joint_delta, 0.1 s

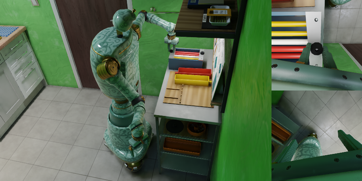R joints 37 -11 67 109 93 139 82, 322 -472 -3, 0 0 -100, -50 -86 0, 110. L joints 105 100 -106 127 114 -100 -42, 308 451 143, 0 0 -100, -99 17 0, 31. Torso joints 322. Base. Camera 712 -1288 1255, -31 69 -65, 94 33 -10

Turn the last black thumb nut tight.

R500500501500501499500500 L497504503506495503202490
